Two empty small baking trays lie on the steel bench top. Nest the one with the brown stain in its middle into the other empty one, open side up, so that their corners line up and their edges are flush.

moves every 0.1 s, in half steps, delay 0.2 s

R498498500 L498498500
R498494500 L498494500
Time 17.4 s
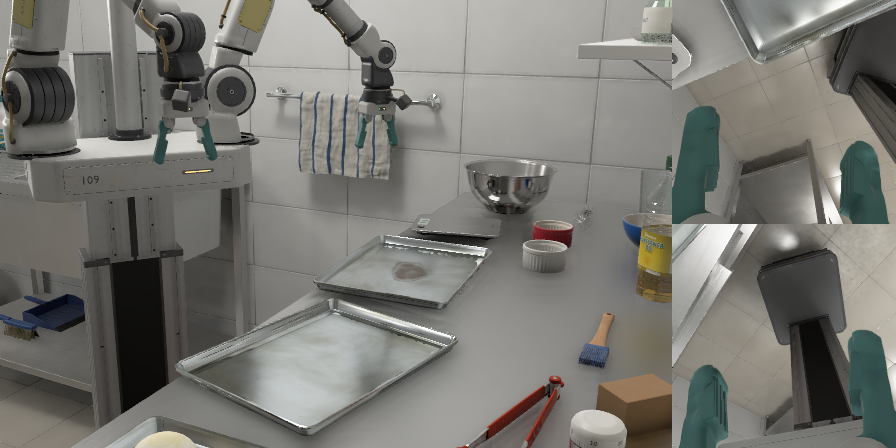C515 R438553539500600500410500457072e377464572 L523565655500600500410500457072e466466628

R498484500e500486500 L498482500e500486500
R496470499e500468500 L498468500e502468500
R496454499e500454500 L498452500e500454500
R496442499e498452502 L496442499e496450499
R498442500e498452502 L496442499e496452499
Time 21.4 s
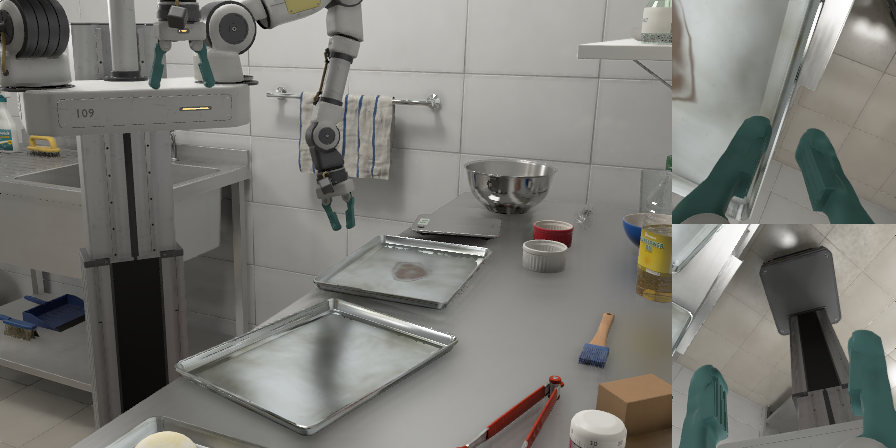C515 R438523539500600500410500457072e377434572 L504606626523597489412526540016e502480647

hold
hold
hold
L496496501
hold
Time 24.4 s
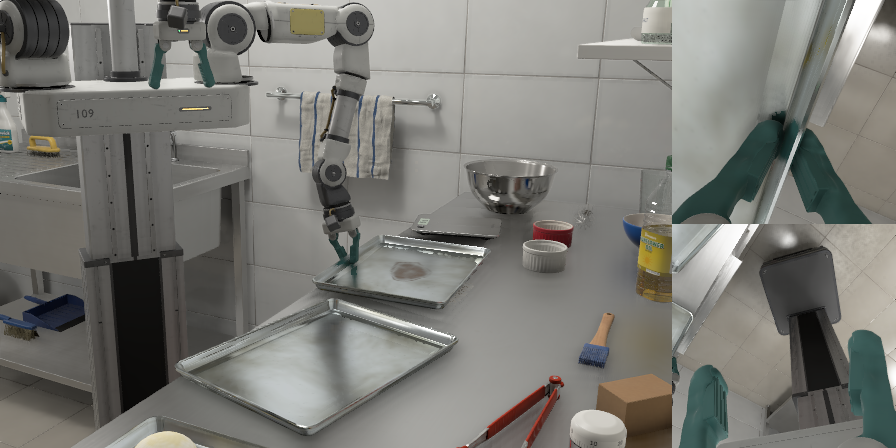C515 R438523539500600500410500457072e377434572 L508625624523597489412526541002e506499646

hold
L498488500499500496500
L500476498497500491500
L502456498492500486500
L502444498491500482500
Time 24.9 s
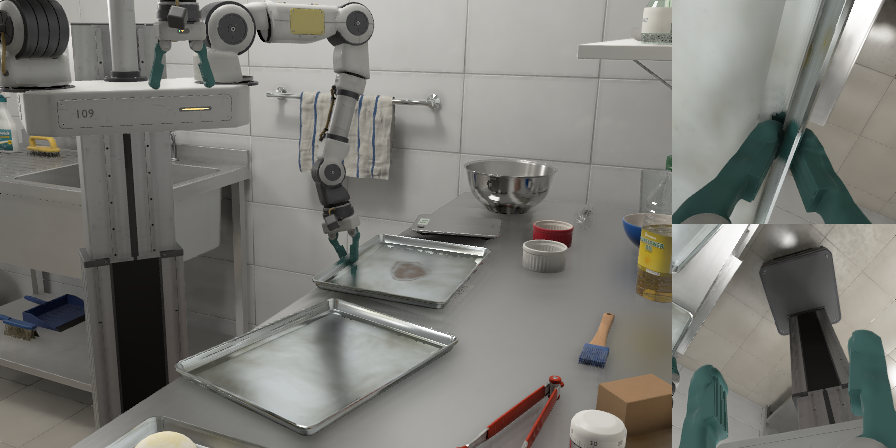C515 R438523539500600500410500457072e377434572 L508623624526596488413528541002e505497647

L502434498490500478500e467462551
L505428497488500476500
L505426497488500474500
L505426497488500474500
L505428497486498473500e458466539
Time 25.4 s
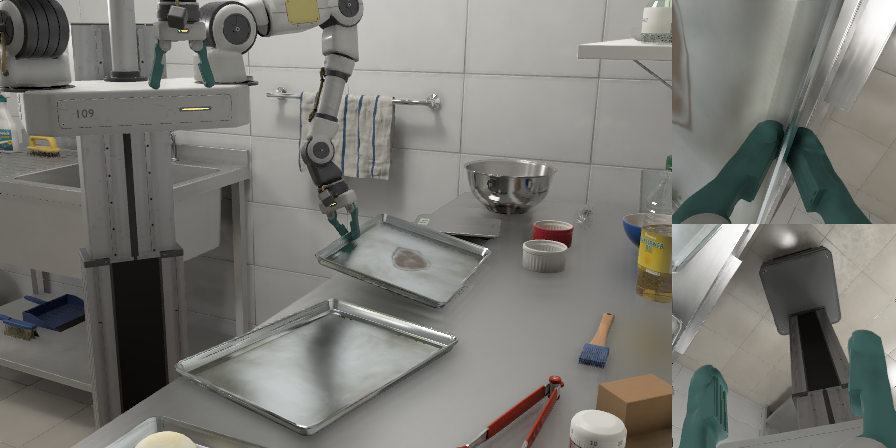C515 R438523539500600500410500457072e377434572 L509608624541589481419546538003e498487657

L507428495486500473500e454468541
L505428497488500474500
L503434496490500476500
L503448496491498480500e483476505
L502464498493500484500e494484497
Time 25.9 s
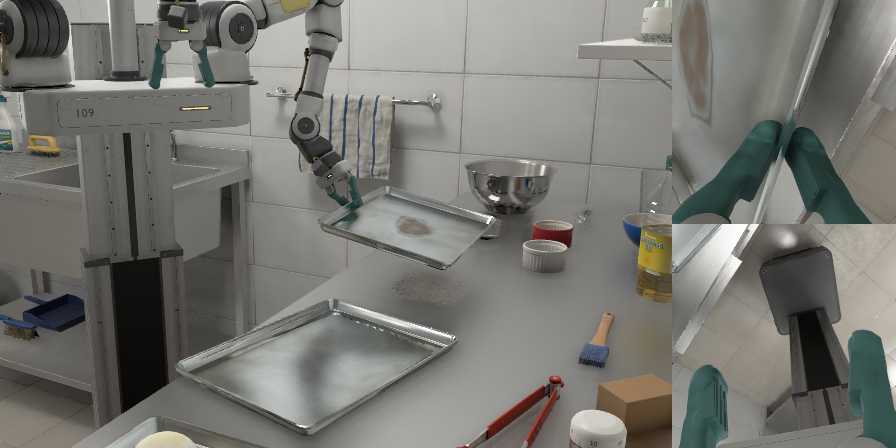C515 R438523539500600500410500457072e377434572 L511591623558577473430564532003e489478665

L502480498495500491500
hold
hold
hold
L494500491499500496500
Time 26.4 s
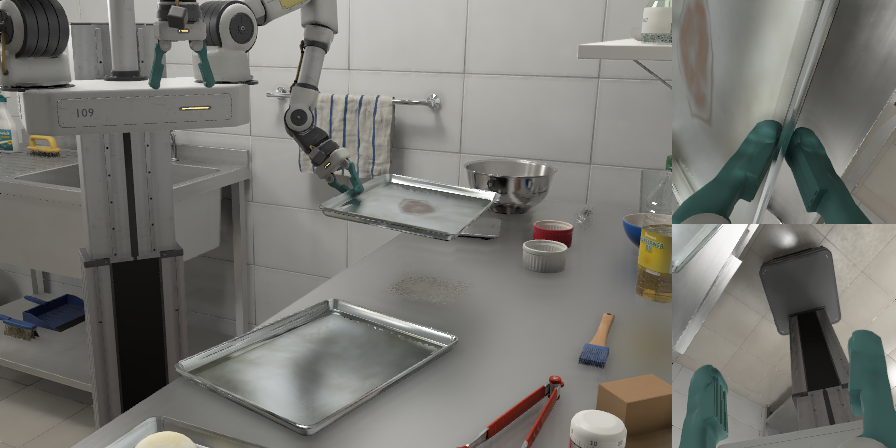C515 R438523539500600500410500457072e377434572 L512586623562573471434569530003e488475664

L490502478
L483506456499502496500
L478512439498506498500
L470518417498508498500e543558477
L463522402498510498500e546576470
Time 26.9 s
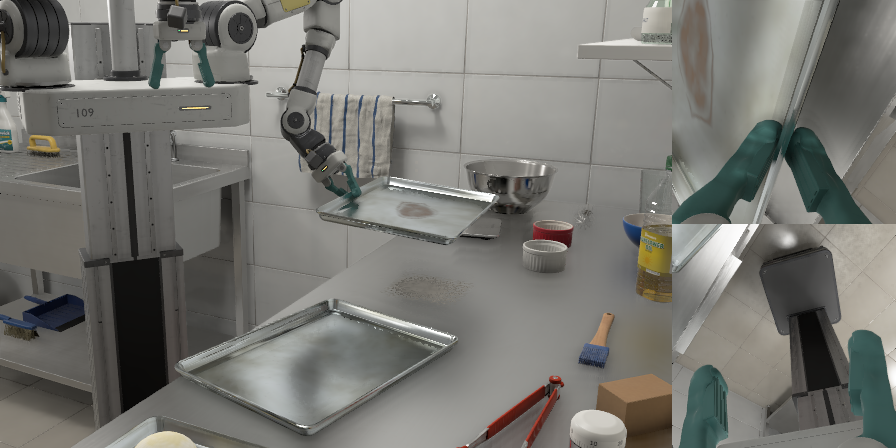C515 R438523539500600500410500457072e377434572 L509588616563572471435569531003e493480662

L456524391498512498500e546592459
L451526388496514497500e543598453
L449526389496514497500e539596442
L448526391496516497500e530592436
L448526391498516500500e520588431
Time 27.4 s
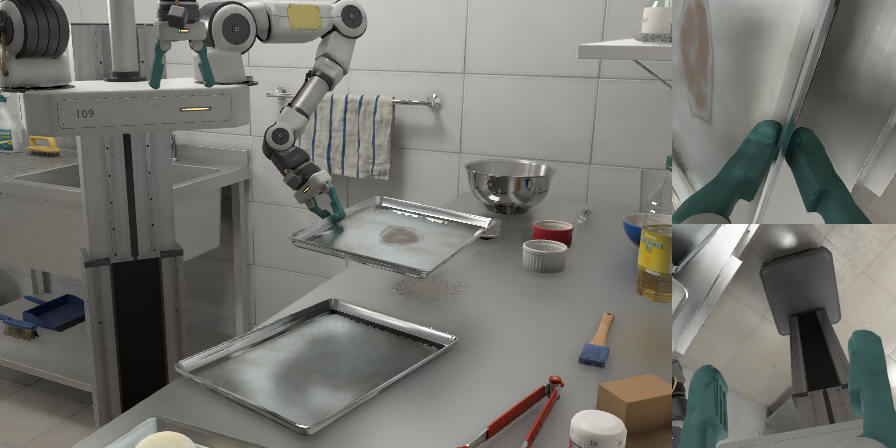C515 R438523539500600500410500457072e376434572 L499595590560572465438570537003e504502650

L450526392498516498500e513584427
L452526394498514498500
L453522398496514497500e507556402
L459518411496512499500e502538409
L466514427496512497500
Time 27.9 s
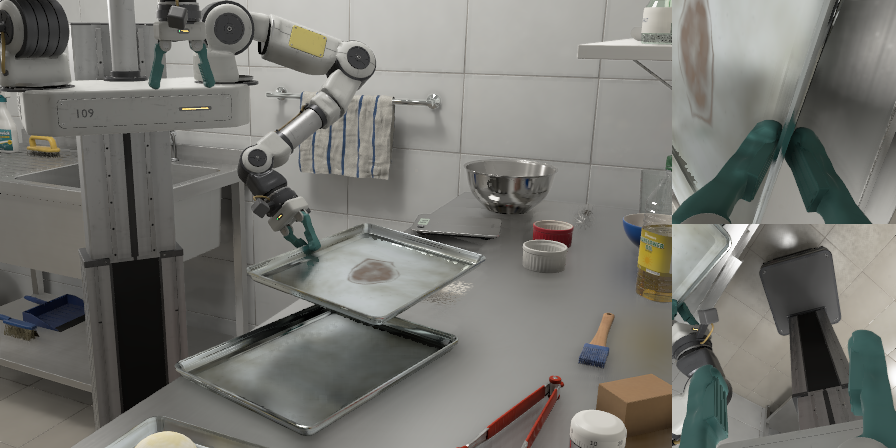C515 R438523539500600500410500457072e377434572 L487602564555572459443569544003e507522630

L479510449496508497500
L486504467496506497500e498508463
L492500486
hold
L498496500
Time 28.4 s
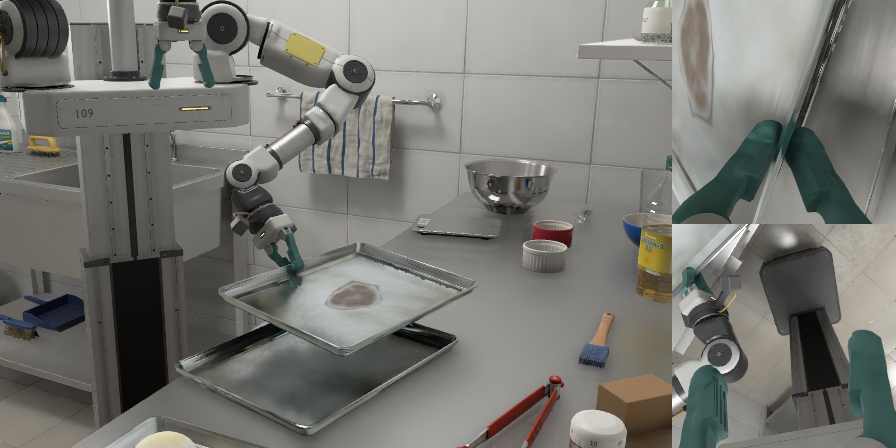C515 R438523539500600500410500457072e377434572 L482606552552572455445569547003e506526617

hold
hold
L493496493
L489496482
L482498464
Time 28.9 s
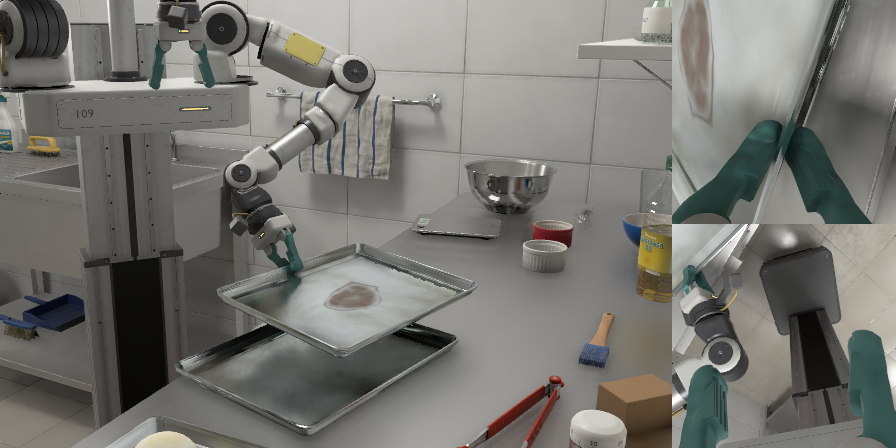C515 R438523539500600500410500457072e377434572 L482606551552572455445569547003e506526617

L476500451e490508441
L470498438e484510430
L466498431496500497500e479516433
L464498429e476512429
L466502431e473508426
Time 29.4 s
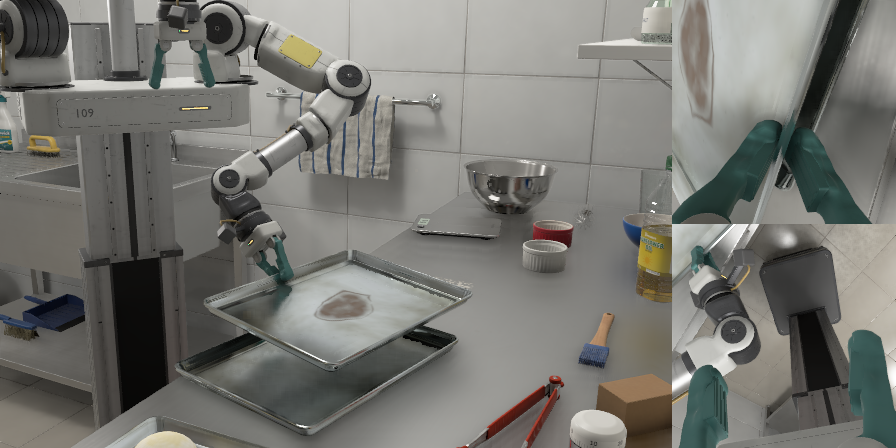C515 R438523539500600500410500457072e377434572 L477606539553572455445569547003e503530604

L469512436e468514439
L473528444
L483542469498500500500
L494544489500500502500
L498534502505500507500
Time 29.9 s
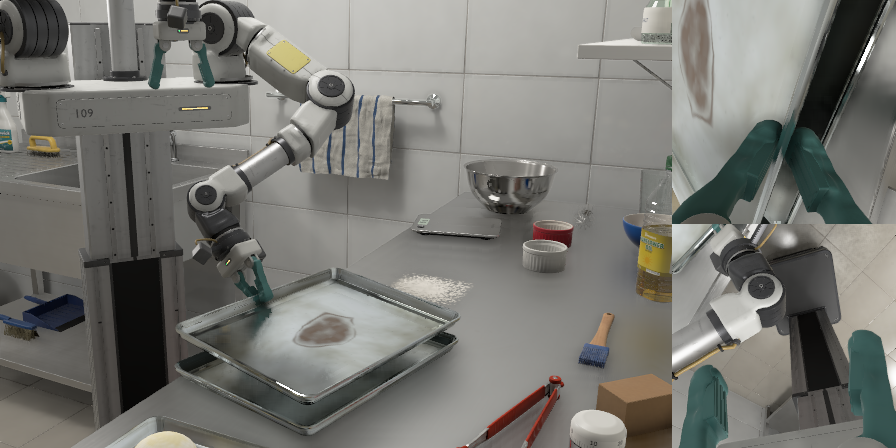C515 R438523539500600500410500457072e377434572 L470612524553572455445569547003e495534591

L497518504510500512500
L497510504512500514500e508480489
L498508502514500515500e508476487
L498508502514500515500e507472483
L498506502513500517500e507472483
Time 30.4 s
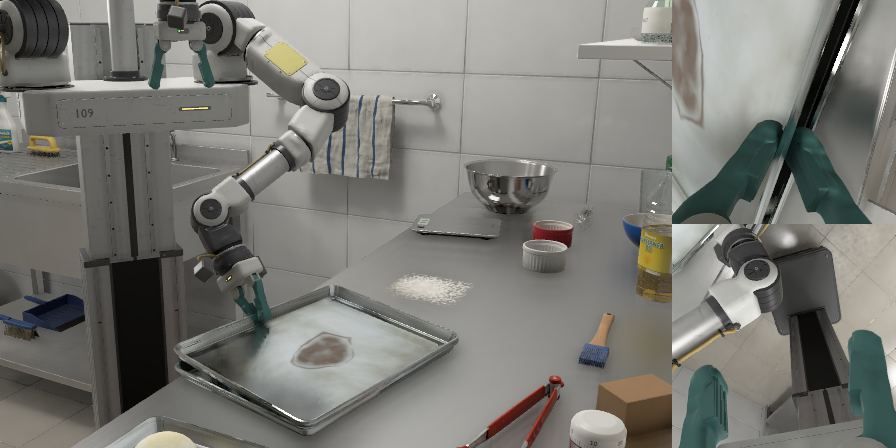C515 R438523539500600500410500457072e377434572 L470618524545580461439560552003e495533589

L497506504512500514500
L497506504510500512500e502480486
L497506504508500510500
L498506502e499484486
L498506502503500505500e500490490
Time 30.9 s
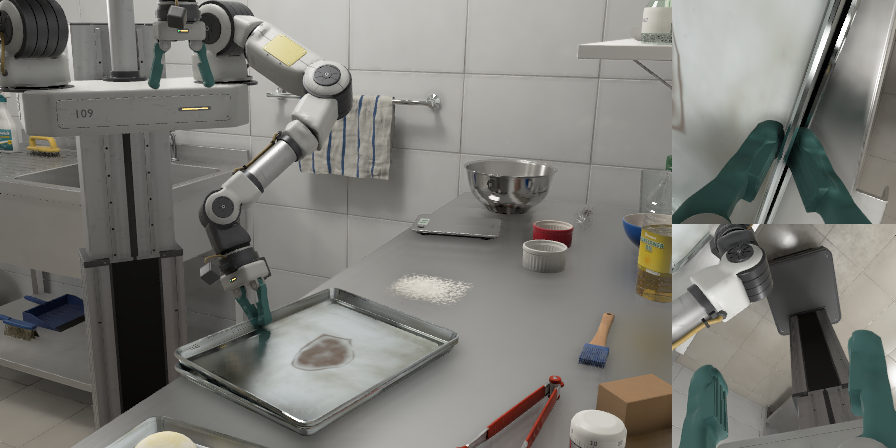C515 R438523539500600500410500457072e377434572 L470619524536588469433547557002e496527585

hold
hold
hold
L498498502498500498500
hold
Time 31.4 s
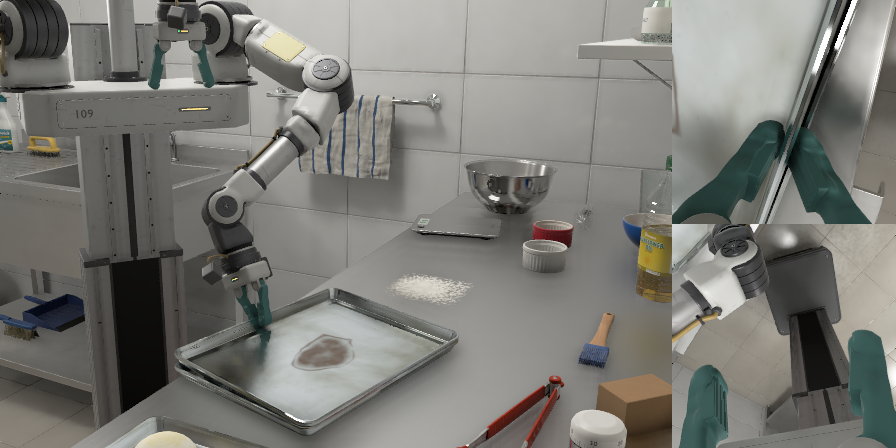C515 R438523539500600500410500457072e377434572 L470619524534589471432545558002e496525584

hold
hold
L498496502498500498500
hold
hold
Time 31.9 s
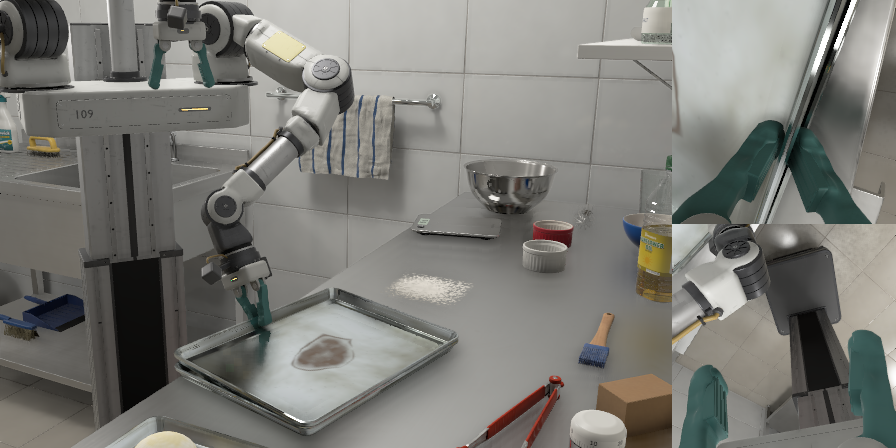C515 R438523539500600500410500457072e376434572 L470619524535589470432546557002e496525584

hold
L498498502500500500524
hold
hold
L498498502500500500500
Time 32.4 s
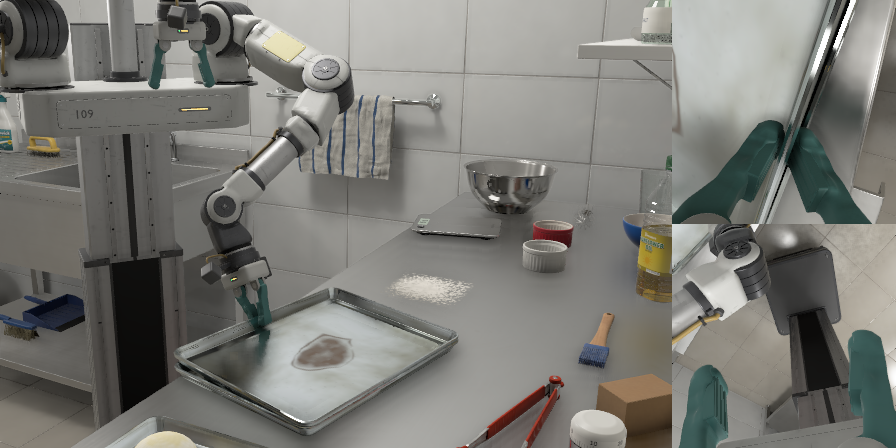C515 R438523539500600500410500457072e376434572 L470619524535589470432546558002e496525584

hold
hold
L500514502
L497510504502500502500
L495504507504500503500
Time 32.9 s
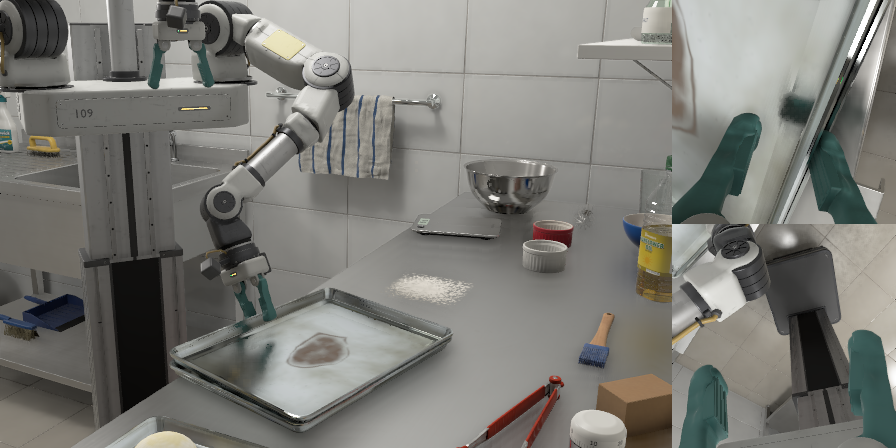C515 R438523539500600500410500457072e377434572 L470617524535589470432546557028e496524584

L488488512
L480464519
L469438527e517472509
L459424535500500500500e518470511
L455426539e513476508
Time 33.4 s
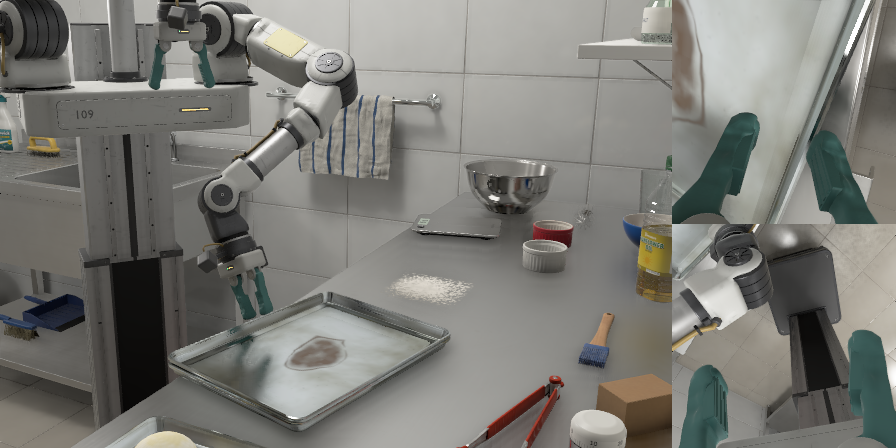C515 R438523539500600500410500457072e376434572 L466611527533590471432544558030e498521585

L457434535
L467448527
L476464518
L486478512
hold
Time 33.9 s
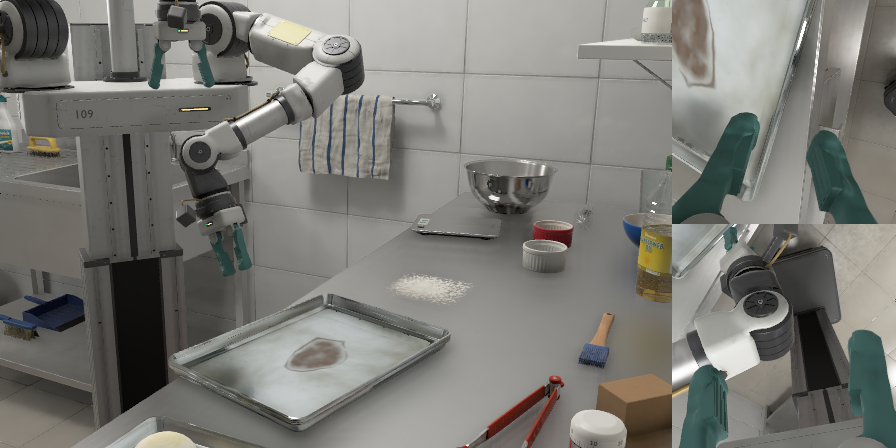C515 R438523539500600500410500457072e376434572 L458597534533590471432544558030e501515586

hold
hold
hold
hold
hold
